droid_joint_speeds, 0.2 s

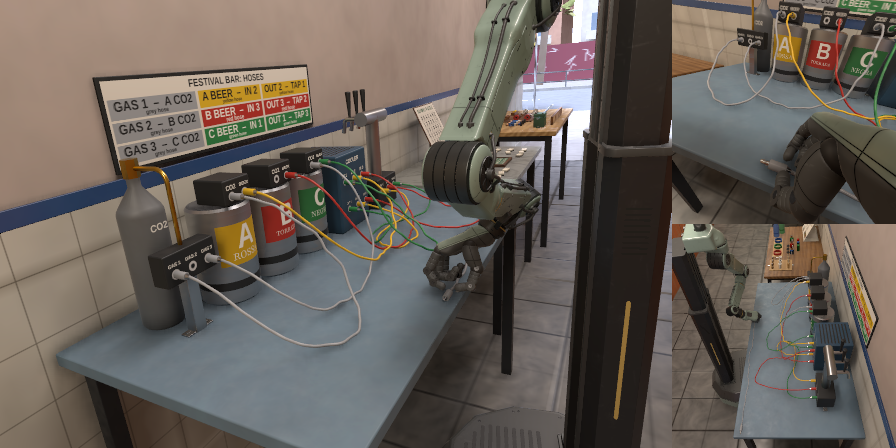R joints 111 -54 128 34 -104 -91, 223 82 811, 10 43 -90, 98 -20 1, 8, tips 22 37 129, 23 76 131, 8 52 89, -14 49 80. Torso joints 690. Base. Camera 130 1064 1309, 32 -90 -31, -95 -31 -9

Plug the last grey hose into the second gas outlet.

[-0.45, 0.00, -0.13, 0.16, 0.33, 0.26, 0.93, 0.000, 0.000, 0.000, 0.000, 0.000, 0.000, 0.000, 0.000, 0.000, 0.000, 0.000, 0.000, 0.000, 0.000, 0.000, 0.00]
